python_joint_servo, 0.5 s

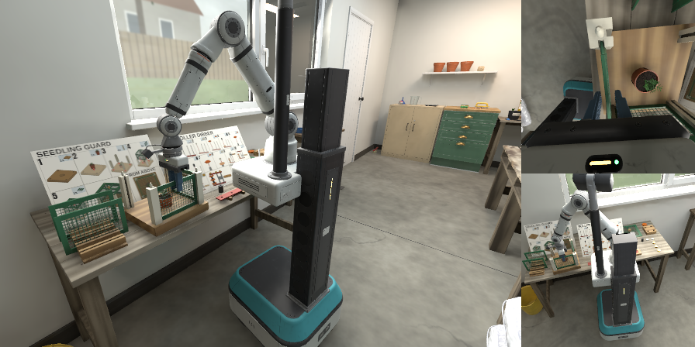R joints -78 30 119 0 31 -24, 158 447 859, 0 1 -100, 98 20 0, 24. Torso joints 483. Base. Camera -638 767 1209, 69 -64 -35, -68 -73 0
arm.servo_j([-1.354, 0.526, 2.075, 0.002, 0.534, -0.422])
arm.gripper.move(0.024)
torso.move(0.483)
base.move(0.000, 0.000, 0.000)

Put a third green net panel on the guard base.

arm.servo_j([-1.345, 0.470, 2.003, 0.002, 0.663, -0.431])
